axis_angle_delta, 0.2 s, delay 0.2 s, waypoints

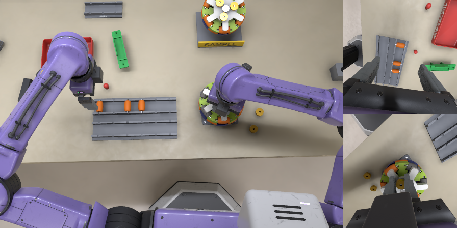R 422 -5 97, 0 0 -100, 36 93 0, 24. L 438 365 175, 0 0 -100, 100 7 0, 94. Base. Camera 142 132 963, 29 1 -96, 5 -100 0

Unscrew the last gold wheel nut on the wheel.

right position: 0.2 -0.9 0.0; rotation: 0.00 0.00 1.00 56.0; gripper: 2.1
left position: 0.0 0.0 0.0
base: 0.0 0.0 0.0
